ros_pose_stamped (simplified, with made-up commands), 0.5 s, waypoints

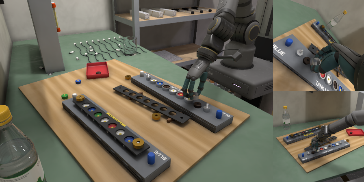R 488 197 75, 0 0 -100, 99 15 0, 26, tips 12 18 105, 18 57 106, 4 58 106. Base. Camera 911 654 411, -38 -80 -47, -90 44 -3
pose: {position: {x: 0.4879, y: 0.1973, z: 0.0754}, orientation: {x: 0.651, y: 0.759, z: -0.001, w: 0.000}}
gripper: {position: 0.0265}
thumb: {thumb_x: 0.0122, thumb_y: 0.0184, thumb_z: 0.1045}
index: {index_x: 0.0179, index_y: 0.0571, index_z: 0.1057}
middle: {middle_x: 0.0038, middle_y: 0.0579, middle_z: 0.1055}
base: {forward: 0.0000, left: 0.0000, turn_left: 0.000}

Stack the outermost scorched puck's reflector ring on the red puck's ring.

pose: {position: {x: 0.4979, y: 0.1404, z: 0.0636}, orientation: {x: 0.648, y: 0.762, z: 0.000, w: -0.002}}
gripper: {position: 0.0124}
thumb: {thumb_x: 0.0134, thumb_y: 0.0332, thumb_z: 0.1014}
index: {index_x: 0.0174, index_y: 0.0465, index_z: 0.1025}
middle: {middle_x: 0.0036, middle_y: 0.0537, middle_z: 0.1038}
base: {forward: 0.0000, left: -0.0009, turn_left: 0.000}
